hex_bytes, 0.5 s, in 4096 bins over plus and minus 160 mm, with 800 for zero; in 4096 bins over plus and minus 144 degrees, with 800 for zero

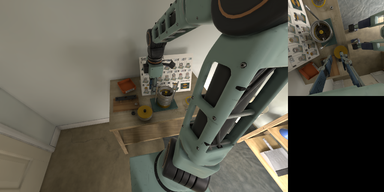R 48 456 437, 0 100 0, 18 0 -98, 33. Base. Head -10 50. Camera 692, 0 77 64, 100 0 0

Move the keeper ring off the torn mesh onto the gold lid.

BC36138517FF8037F7E5E800800800800800
